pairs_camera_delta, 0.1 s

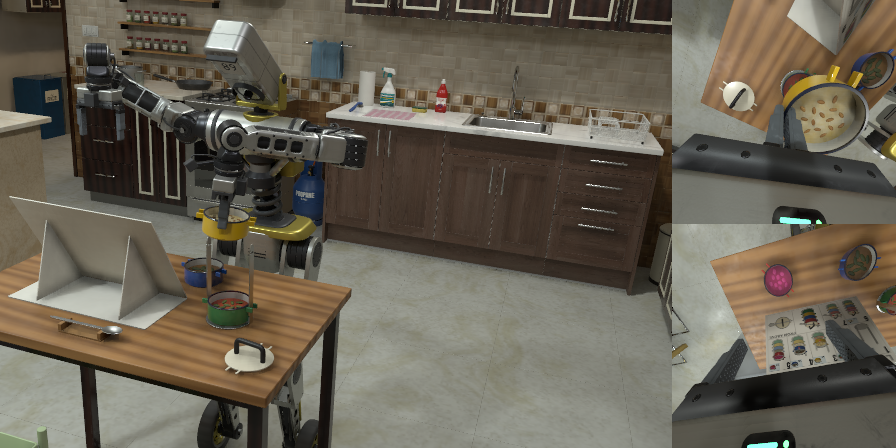R -642 -249 1797, -6 94 33, 95 16 -28, 110. L -262 -3 1520, -16 92 35, 2 -35 94, 4. Base. Camera 786, 6 -94 -32

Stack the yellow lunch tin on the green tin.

R: position x=+0 y=+0 z=+0 | L: position x=-7 y=-5 z=+9 rotation rx=-1.4 ry=+11.5 rz=+4.9 grip=-4 | base forward=+0 left=+0 turn_left=+0.0
